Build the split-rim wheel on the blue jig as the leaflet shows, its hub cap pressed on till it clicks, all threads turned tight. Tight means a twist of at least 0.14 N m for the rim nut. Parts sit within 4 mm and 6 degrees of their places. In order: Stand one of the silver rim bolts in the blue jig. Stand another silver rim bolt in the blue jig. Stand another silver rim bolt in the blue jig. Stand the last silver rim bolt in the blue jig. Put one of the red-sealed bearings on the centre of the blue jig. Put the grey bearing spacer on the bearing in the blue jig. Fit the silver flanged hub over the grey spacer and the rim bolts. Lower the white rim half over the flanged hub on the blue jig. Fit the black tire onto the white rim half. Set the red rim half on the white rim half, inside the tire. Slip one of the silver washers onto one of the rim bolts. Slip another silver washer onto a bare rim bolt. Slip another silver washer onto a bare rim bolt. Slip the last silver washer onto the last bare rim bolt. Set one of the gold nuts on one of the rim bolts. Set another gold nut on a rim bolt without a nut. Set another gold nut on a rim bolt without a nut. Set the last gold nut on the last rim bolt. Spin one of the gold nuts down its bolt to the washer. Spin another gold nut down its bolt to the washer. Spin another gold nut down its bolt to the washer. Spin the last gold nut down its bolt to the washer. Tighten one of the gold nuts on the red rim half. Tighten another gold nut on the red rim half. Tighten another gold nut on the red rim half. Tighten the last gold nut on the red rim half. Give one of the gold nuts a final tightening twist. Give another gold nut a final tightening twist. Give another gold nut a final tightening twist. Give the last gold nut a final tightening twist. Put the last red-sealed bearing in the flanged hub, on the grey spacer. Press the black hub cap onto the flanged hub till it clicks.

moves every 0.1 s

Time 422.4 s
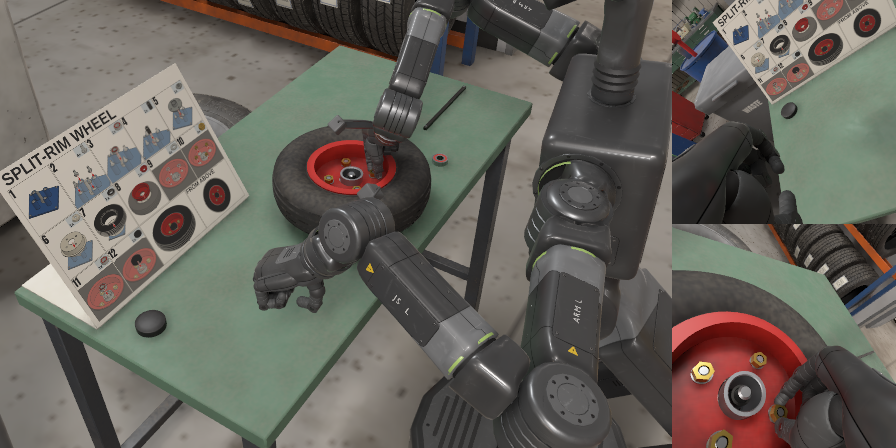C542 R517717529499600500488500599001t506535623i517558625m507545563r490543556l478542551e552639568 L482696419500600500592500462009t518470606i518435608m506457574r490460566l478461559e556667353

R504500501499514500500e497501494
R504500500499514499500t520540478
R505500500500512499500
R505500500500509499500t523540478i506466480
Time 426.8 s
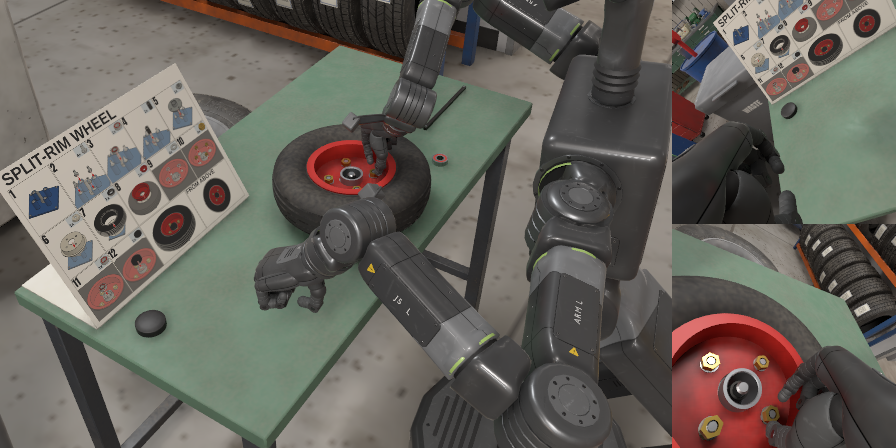C542 R517714529500600500462500592012t514528624i515565625m506543574r490540566l479540559e556636571 L482695419500600500592500462009t518470606i518435608m506457574r490460566l478461559e556668353

R501499500500485500500
R501499501500488500500
hold
R501499501499498500500
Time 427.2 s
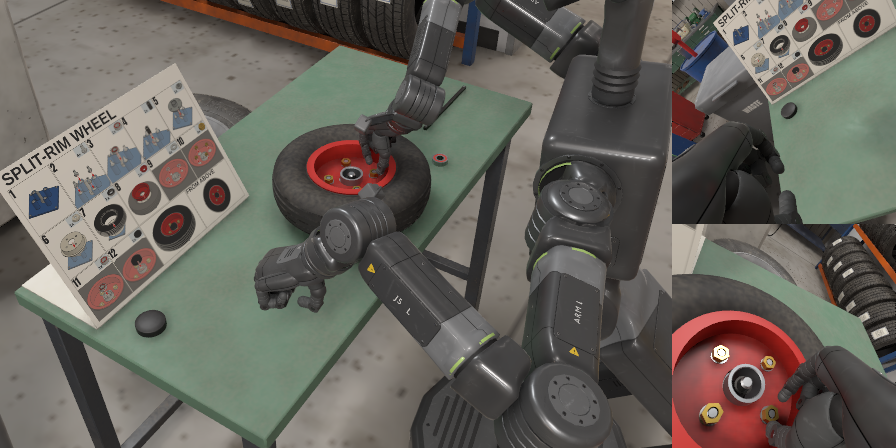C542 R517714529500600500449500586012t514528624i515565625m506543574r490540566l479540559e558636574 L482695419500600500592500462009t518470606i518435608m506457574r490460566l478461559e556668353

hold
hold
hold
R501504501
R501507500500501501500
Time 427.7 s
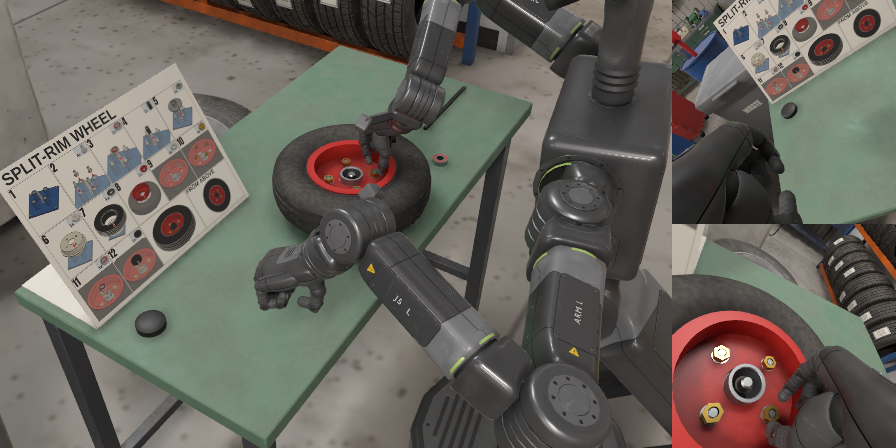C542 R517714529500600499449500586012t514528624i515565625m506543574r490540566l479540559e558636575 L482695419500600500592500462009t518470606i518435608m506457574r490460566l478461559e556668353

R501508500
R500506501500501500500
R500504501
hold
